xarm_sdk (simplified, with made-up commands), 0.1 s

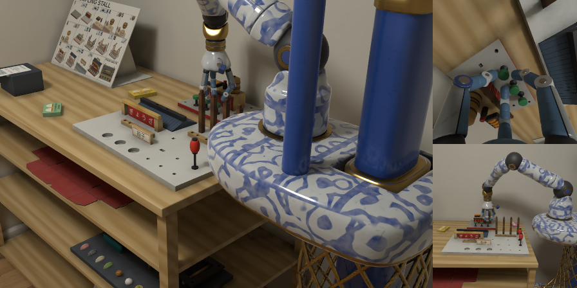R 521 -211 76, -2 -1 -100, 89 46 -2, 28, tips 0 -23 147, 19 10 147, -19 11 147. Base. Camera -579 870 647, 64 -63 -43, -70 -72 1
arm.set_servo_cartesian([520.7, -211.0, 75.8, -178.8, 0.2, 117.5])
arm.set_gripper_position(170)
arm.move_thumb(0.0, -23.1, 146.6)
arm.move_index(19.0, 10.5, 146.7)
arm.move_middle(-18.9, 10.7, 146.8)
base.move(0.0, 0.0, 0.0)

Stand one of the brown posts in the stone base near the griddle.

arm.set_servo_cartesian([518.3, -205.8, 97.6, -180.2, 0.1, 112.0])
arm.set_gripper_position(183)
arm.move_thumb(0.0, -23.9, 146.6)
arm.move_index(19.8, 11.1, 146.7)
arm.move_middle(-20.8, 11.5, 146.8)
